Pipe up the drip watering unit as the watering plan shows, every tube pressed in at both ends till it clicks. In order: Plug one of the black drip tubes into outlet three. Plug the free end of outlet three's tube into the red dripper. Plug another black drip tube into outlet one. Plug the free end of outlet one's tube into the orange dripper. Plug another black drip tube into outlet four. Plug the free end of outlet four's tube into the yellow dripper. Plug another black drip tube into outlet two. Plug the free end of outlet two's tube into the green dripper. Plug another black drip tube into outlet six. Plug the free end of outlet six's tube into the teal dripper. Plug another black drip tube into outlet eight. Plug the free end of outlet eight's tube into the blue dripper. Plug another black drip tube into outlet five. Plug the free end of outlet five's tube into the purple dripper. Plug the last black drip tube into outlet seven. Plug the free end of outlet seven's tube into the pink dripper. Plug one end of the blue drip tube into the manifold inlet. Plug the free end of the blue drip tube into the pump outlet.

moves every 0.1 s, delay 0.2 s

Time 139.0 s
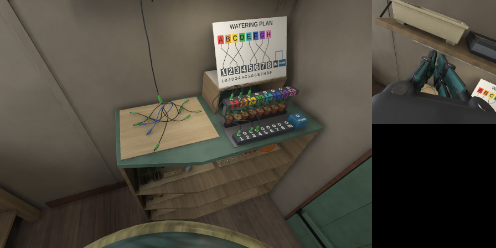C545 R479511386448526581584500554011e623497302

hold
hold
hold
hold
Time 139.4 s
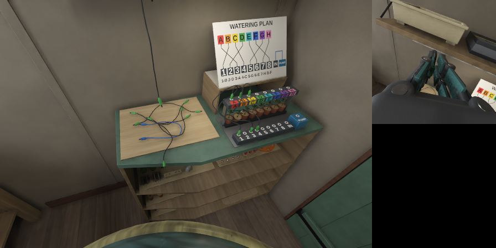C545 R479511386448526581584500554011e623497302

hold
hold
hold
hold
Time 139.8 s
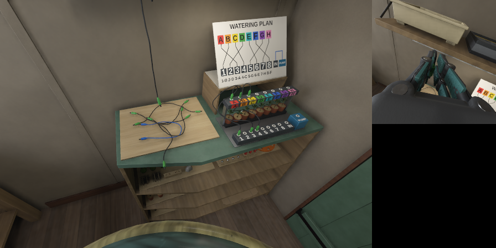C545 R479511386448526581584500554011e623497302

hold
hold
hold
hold
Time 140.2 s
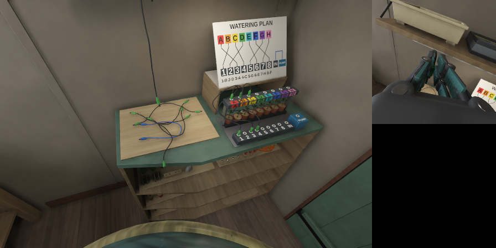C545 R479511386448526581584500554011e623497302

hold
hold
hold
hold
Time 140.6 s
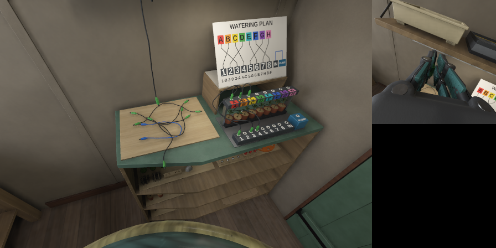C545 R479511386448526581584500554011e623497302

hold
hold
hold
hold
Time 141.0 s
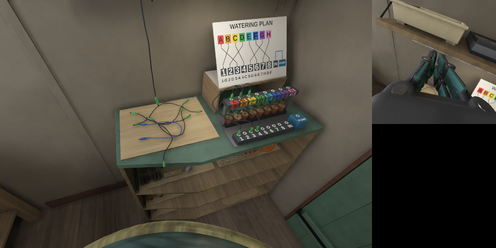C545 R479511386448526581584500554011e623497302

hold
hold
hold
hold
hold
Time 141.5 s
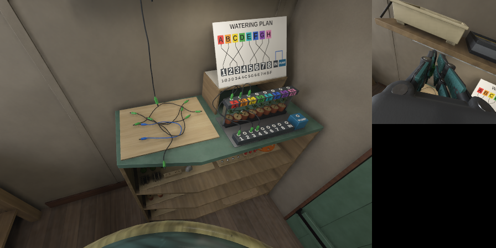C545 R479511386448526581584500554011e623497302

hold
hold
hold
hold
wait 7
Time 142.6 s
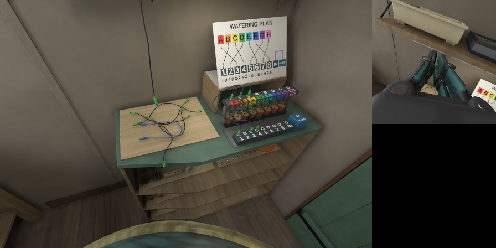C545 R479511386448526581584500554011e623497302

hold
hold
hold
hold
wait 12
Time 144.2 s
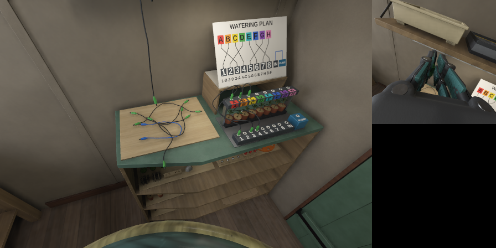C545 R479511386448526581584500554011e623497302

hold
hold
hold
hold
hold
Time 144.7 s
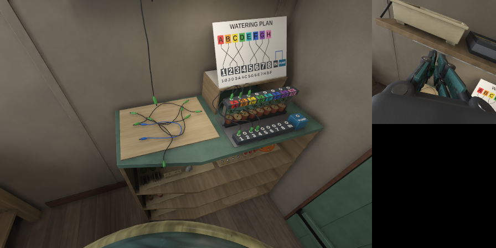C545 R479511386448526581584500554011e623497302

hold
hold
hold
hold
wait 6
